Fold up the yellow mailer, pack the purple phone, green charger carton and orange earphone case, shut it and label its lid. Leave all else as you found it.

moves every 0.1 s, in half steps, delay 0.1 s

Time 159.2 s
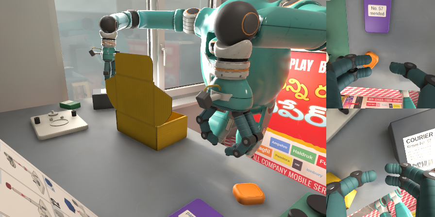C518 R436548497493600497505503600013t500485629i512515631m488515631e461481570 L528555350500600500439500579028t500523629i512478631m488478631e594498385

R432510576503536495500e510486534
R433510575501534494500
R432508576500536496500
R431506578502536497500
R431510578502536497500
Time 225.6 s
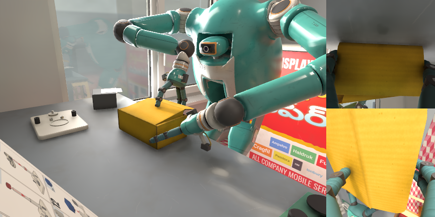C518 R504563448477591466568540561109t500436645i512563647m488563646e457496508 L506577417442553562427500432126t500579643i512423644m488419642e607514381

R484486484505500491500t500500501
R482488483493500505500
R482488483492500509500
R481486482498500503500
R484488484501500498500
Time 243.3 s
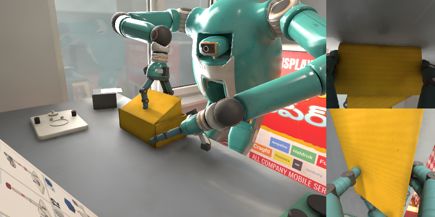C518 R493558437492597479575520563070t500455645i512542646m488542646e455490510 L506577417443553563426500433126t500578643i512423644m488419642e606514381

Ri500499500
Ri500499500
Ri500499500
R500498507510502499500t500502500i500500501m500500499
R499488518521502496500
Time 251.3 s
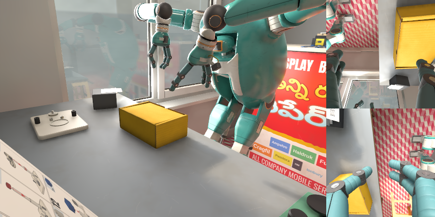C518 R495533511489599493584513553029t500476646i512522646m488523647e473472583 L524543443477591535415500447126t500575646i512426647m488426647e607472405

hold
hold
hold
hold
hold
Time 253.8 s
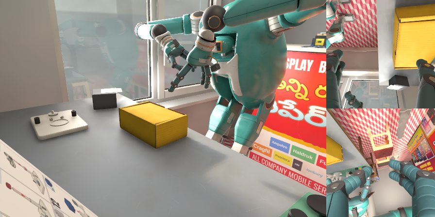C518 R528531483555553436582478553029t500476646i512522646m488523647e473499591 L523543441477591536415500447126t500575646i512426647m488426647e606472404

R489448455459532455500e515554530
R472446461462536455500e518554529
R455444467463540456500e521550528
R436446474466546455500e521548528
R421452484470550452500
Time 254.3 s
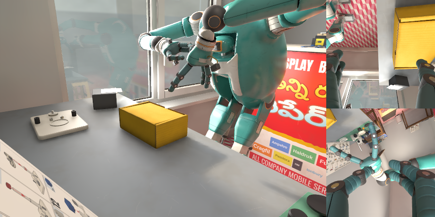C518 R517514472538504408585458533029t500476646i512522646m488523647e478512599 L523543441477591536415500447126t500575646i512426647m488426647e606472404

R413458494474552450500
R406464503475552451500
R400478513479554448500
R399492522483552446500
R399506531485552447500
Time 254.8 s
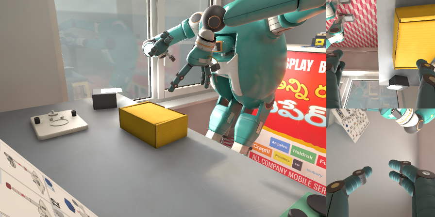C518 R489506475485477404565425508030t500476646i512522646m488523647e483522604 L523543441477591536415500447126t500575646i512426647m488426647e606472404

R403520539486550448500
R413532546491550448500e518528506
R419544555494550450500e513518505
R432552558497546454500e516520505
R443558562498544455500e516524505
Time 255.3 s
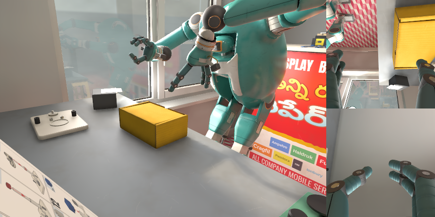C518 R465517489436490424523403494030t500476646i512522646m488523647e488529606 L523543441477591536415500447126t500575646i512426647m488426647e606472404

R454562563501542459500e514522504
R465564565503540463500e513520501
R475562562504538465500e513516501
R484558560505534468500e513516501
R491554559507532472500e512514503
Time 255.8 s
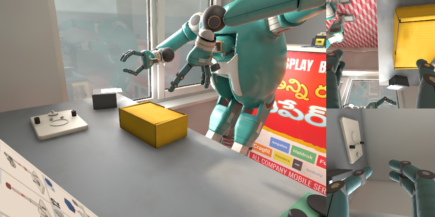C518 R456535507414518452485402490030t500476646i512522646m488523647e492534608 L523543441477591536415500447126t500575646i512426647m488426647e607472404

R497550554507528476500e511514502
R502542545507524481500e509510501
R505538540507520483500e507510500
R504526533506516485500e506508501
R504522525504512489500e504506500
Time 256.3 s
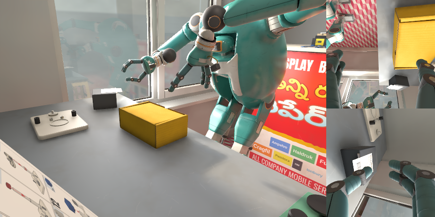C518 R456547520411537472465407489030t500476646i512522646m488523647e494537609 L523543441477591536415500447126t500575646i512426647m488426647e606472404

R503514518502510492500
R503510511
R500502504501502498500
hold
hold
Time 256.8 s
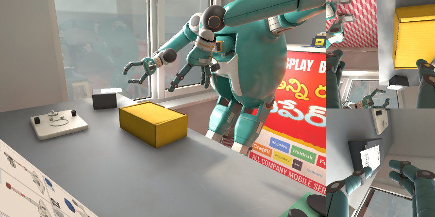C518 R456549523412541477460409490030t500476646i512522646m488523647e495537609 L523543441477591536415500447126t500575646i512426647m488426647e606472404

hold
R505528507499500506500 Lt500493500i500508500m500507500
R506556513497500512500 Lt500488500i500512500m500512500
R504566514496500514500e530518524 Li500511499m500511499
R497560510496498511500e522512518 Lt500491499i500510499m500510499
R478544501e509506508 Lt500494500i500511500m500511500
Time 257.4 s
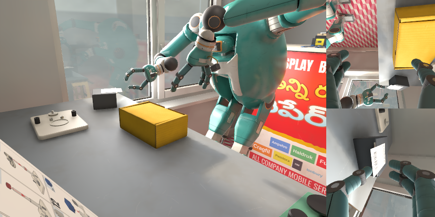C518 R457560525409533476468405492030t500476646i512523646m488523647e500541613 L523543441477591536415500447107t500563646i512438647m488439647e606472404

R462526494499500502500e496498495 Lt500494499i500512500m500512500
R462508490 Lt500494500i500512500m500512500
R475504492 Lt500493500i500512500m500512500
R482502494 Lt500492500i500512500m500512500
R483500497 Lt500492500i500512500m500512500
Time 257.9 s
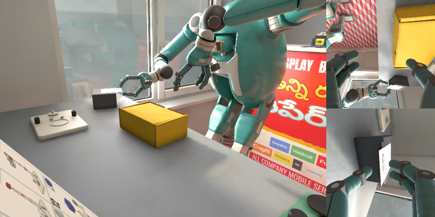C518 R449565524408531476470405493030t500476646i512523646m488523647e499540612 L523543441477591536415500447080t500553646i512456647m488456647e606472404

R489500498 Lt500491500i500512500m500512500
Lt500491500i500512500m500512500
Lt500491500i500512500m500512500
Lt500489500i500505500m500505500
Lt500488500i500505500m500505500
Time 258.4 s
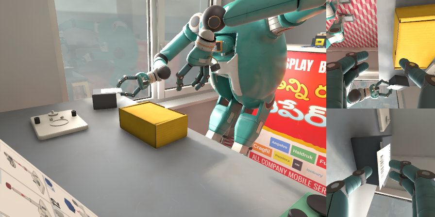C518 R447565523408531476470405493030t500476646i512523646m488523647e499540612 L523543441477591536415500447048t500540646i512474647m488474647e606472404

Lt500488500
Lt500497499i500503499m500503499
L501500498t500490497i500510498m500509498
Lt500498500i500501500m500501500
Lt500491498i500505499m500505499
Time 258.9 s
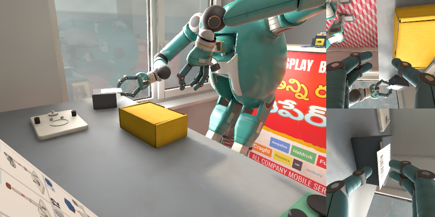C518 R447565523408531476470405493030t500476646i512523646m488523647e499540612 L523543441477591536415500447027t500525644i512481646m488481646e607472404

Lt500500501i500496501m500496501
Lt500500501i500496501
Rt500505500i500496500m500495500
hold
Rt500505500i500496500m500495500
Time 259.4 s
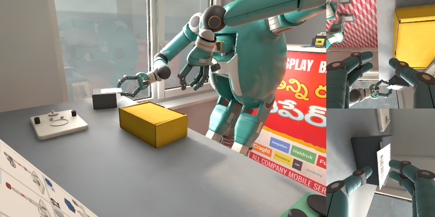C518 R447565524408531476470405493025t500478646i512521646m488521647e499540612 L523543441477591536415500447029t500524645i512478647m488478646e607472404

Rt500505500i500496500m500495500
Rt500505500i500496500m500495500
Rt500505500i500496500m500495500
Rt500505500i500496500m500495500
Rt500505500i500496500m500495500
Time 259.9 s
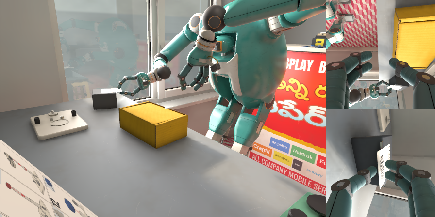C518 R447565524408531476470405493011t500486646i512515646m488514647e499540612 L523543441477591536415500447029t500524645i512477647m488477646e607472404

Rt500505500i500496500m500495500
Rt500505500i500496500m500495500
Rt500505500i500496500m500495500
Ri500495500m500498500
Rt500500499i500495500m500499499
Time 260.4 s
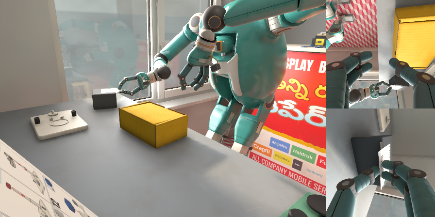C518 R447565524408531476470405493000t500492646i512509646m488508647e499540612 L523543441477591536415500447029t500524645i512477647m488477646e607472404

Rt500499499i500495500
Rt500507498i500498499m500494498
Rt500513495i500495497m500491497
Rt500516493i500492496m500489496
Rt500514493i500491495m500488495
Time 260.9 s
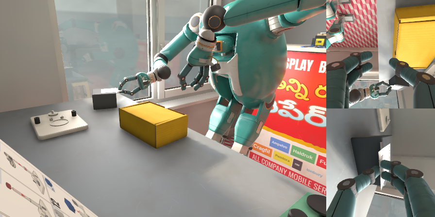C518 R447565524408531476470405493000t500494646i512508647m488508647e499540612 L523543441477591536415500447029t500524645i512477647m488477646e607472404

hold
Rt500512494
hold
Rm500488495
hold
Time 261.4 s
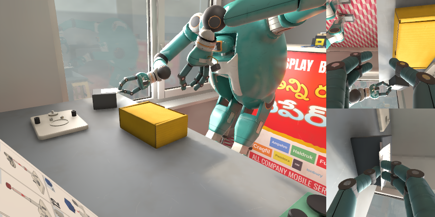C518 R447565523408531476470405493000t500494645i512508646m488507647e499540612 L523543441477591536415500447029t500524645i512477647m488477646e607472404

R504498500
R512496503
R522494506
R526492506
R524488507
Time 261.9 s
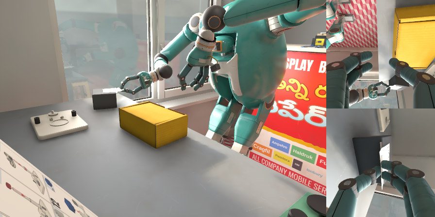C518 R451563524408531476470405492000t500495645i512508646m488507647e500541613 L523543441477591536415500447029t500524645i512477647m488477646e607472404

R524482507e500498504
R524472507e495494504
R524464507e496494502
R522460506e496494500
R520462505 L500500500
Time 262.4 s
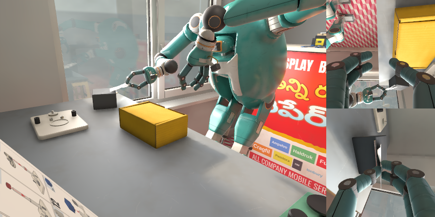C518 R458556526408531476470405492000t500495645i512508646m488507647e499540614 L523543441477591536415500447029t500524645i512477647m488477646e607472404

R518460506
R518460506
R514468504
Rt500511495m500488494
R500498500
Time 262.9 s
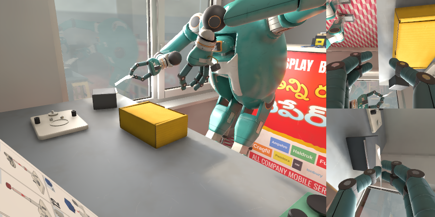C518 R462547527408531476470405492000t500495645i512508646m488506647e498539613 L523543441477591536415500447029t500524645i512477647m488477646e607472404

hold
R500500500
R504500486502488501500 L494500494497498498500
R508498458504468500500e480470514 L487500483491498495500
R512496440506452497500 L481500477491496492500
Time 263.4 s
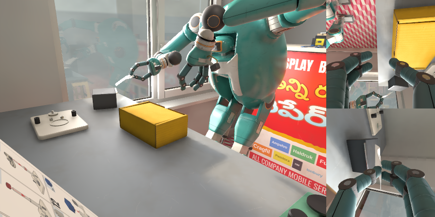C518 R463547523411531466471405488000t500495645i512508646m488506647e497536615 L522543439479592533416500446029t500524645i512477647m488477646e605472405

R515494435506446497500 L479500476489496491500
R515496435506446497500 L480500475489496491500
R513496434506446497500 L479498476488496493500
R513496434506446497500e465438500 L477500475486496492500
R513496434506446497500 L478500474487496490500
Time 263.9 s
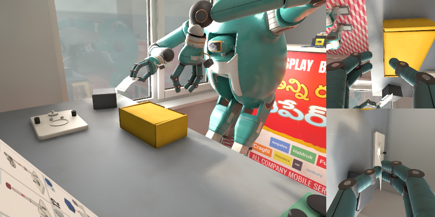C518 R467546503439536430480407469000t500495645i512508646m488506647e488522617 L516543432485596522418500442029t500524645i512477647m488477646e596471407

R510496434506448497500 L480500475489496491500
R511496433508446498500 L479500476488496493500
R511496433508446498500 L479500476488496493500
R509496433506446497500 L479500476489496491500
R509496441506452497500 L483500478489496491500
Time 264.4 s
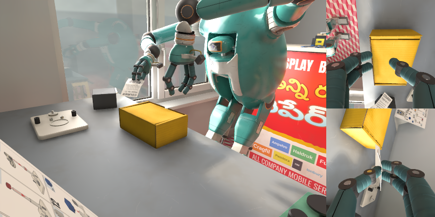C518 R471545484480543412497410457000t500495645i512508646m488506647e478505608 L510543425493599511420501439029t500524645i512477647m488477646e587470410

R506496450505462499500 L485500482491496495500
R505496459504468498500 L488500484493496496500
R507498465504470498500 L489500487493498496500
R503496463504472498500 L487500486493498496500
R502496462505472499500 L487502486493498496500
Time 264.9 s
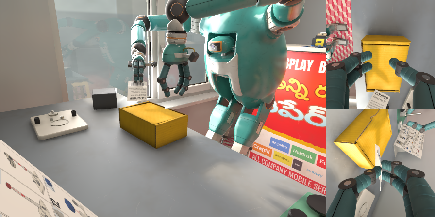C518 R474543472509545411510411455000t500495645i512508646m488506647e472481588 L507543421497600504422500437029t500524645i512477647m488477646e581470413

R502496462505470499500 L490502485493498496500
R505496456507466500500e515448395 L493500489493498496500
R507498444507456500500e524472380
R509498436508452498500e529502374 L498500499
R511494437508456498500e530528393
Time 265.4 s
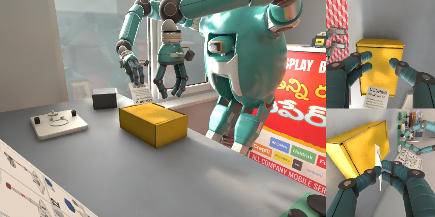C518 R476542457540550423525413457000t500495645i512508646m488506647e477469557 L505543418500600499423500436029t500524645i512477647m488477646e578470414

R510496443505460499500e530552409 L500500500
R507500465503474499500e522546439
Re509518477
R498496499500500500500
hold
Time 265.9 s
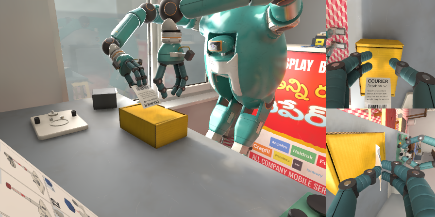C518 R478542450555552434533414460000t500495645i512508646m488506647e482476543 L505543418500600499423499436029t500524645i512477647m488477646e578470414

hold
R498498499
R498496499
R498496499
hold
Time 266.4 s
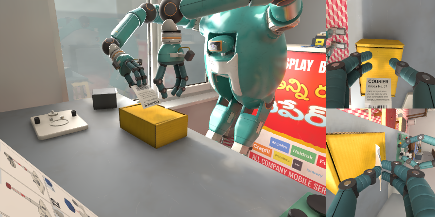C518 R478541450555552434533414460000t500495645i512508646m488506647e482476543 L505543418500600499423500436029t500524645i512477647m488477646e578470414

hold
R508512491 L486510515
R515522483t500510495m500487493 L476522530
R517530482 L472528537
R515530483 L473526535
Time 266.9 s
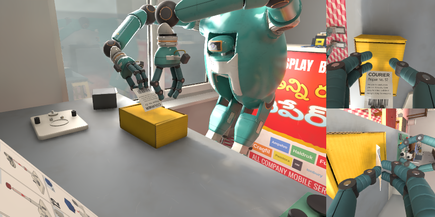C518 R480546447555552434533414460000t500494645i512508646m488506646e483480541 L501547423500600500423500436029t500524645i512477647m488477646e573472417

R514530485 L475530532
R513532486 L478536526
R508530491 L483542520
R505528496 L487546514
R502522497 L492538509
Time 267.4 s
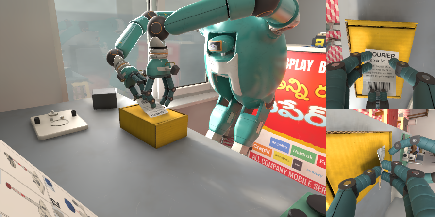C518 R483554444555552434533414460000t500494645i512508646m488505646e485487538 L496558430500600500423500436029t500524645i512477647m488477646e567478421

R504518498 L494528506
R503510499 L497522505
R500504500 L498518503
L499514502
Lm500499501
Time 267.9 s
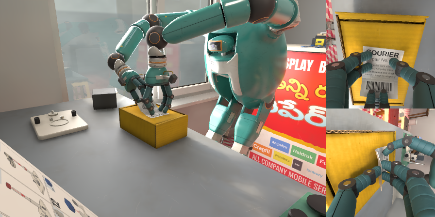C518 R484556443554552434533414460000t500494645i512507646m488506646e485489537 L495562431500600500423499436029t500524645i512477647m488477646e565481422

hold
hold
R498496499t500508497i500493498m500491496 Lm500499502
R497494501t500503499i500498499m500497499
R497492501t500499500i500501500m500501500 Lt500501500
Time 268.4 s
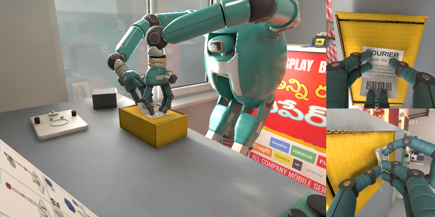C518 R484556444555552434533414460000t500494646i512507646m488506647e485489537 L495562431499600500423499436029t500523645i512477647m488477646e565481422

R496492500t500498500i500503500m500502500
R496492500t500497500i500504500m500503500 Lm500499502
Rt500497499i500505500m500505500 Lt500501501
R491494508t500493498i500507500m500507500
R484494516t500494498i500505500m500506500 Lt500501501m500498502
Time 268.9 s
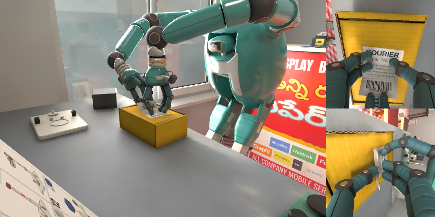C518 R483555444555552434533414460011t500484647i512513646m488511646e485488538 L495562431499600500423500436029t500524645i512477647m488478646e565481422

R478494522t500496497
R474492529
R464482542t500502498m500501500 Lt500502501m500498501
R456470551m500501500
R449462556t500505498
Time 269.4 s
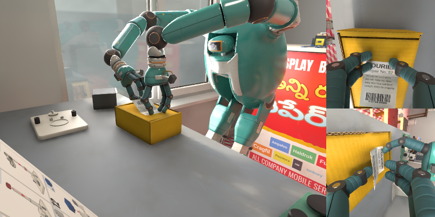C518 R476550452554551434533414461019t500480645i512516646m488515647e481484545 L494562431499600500423499436029t500524646i512477647m488478648e565481422

R454462554t500504499 Lm500498500
R457464549t500503500
R458464548
R457462549t500501501 Lt500502501m500498500
R461464547
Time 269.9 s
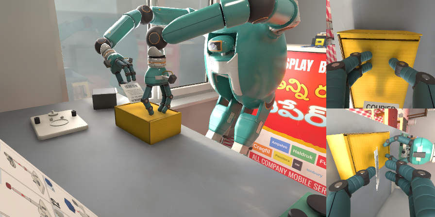C518 R464540467554552434533414460015t500484644i512516646m488516647e476476555 L494562431499600499423499436029t500523645i512477647m488477647e565481422

R477478528t500500501 Lt500503501m500498500
Lm500499499
hold
R499502497t500499501
R498502499 Lm500501500
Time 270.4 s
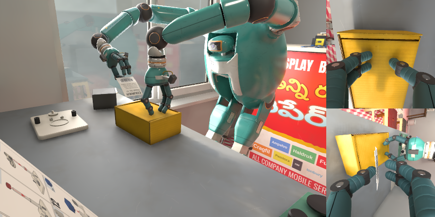C518 R461537471554552434533414460015t500484645i512516646m488516647e476475558 L494562431499600499423498436030t500524645i512477647m488476646e565481422

hold
hold
Lt500503501
hold
hold
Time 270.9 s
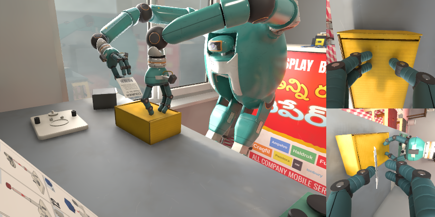C518 R461537471555552434533414460016t500483646i512516646m488516647e476475558 L494562431499600499423498436029t500524645i512477647m488477646e565481422

R518500478t500500499 L505480496e501482498
R537500457500498500500 L506448494
R547500447 L504424493501498498500t500501500
R546500448 L508428493t500498499
R545508450 L507458495
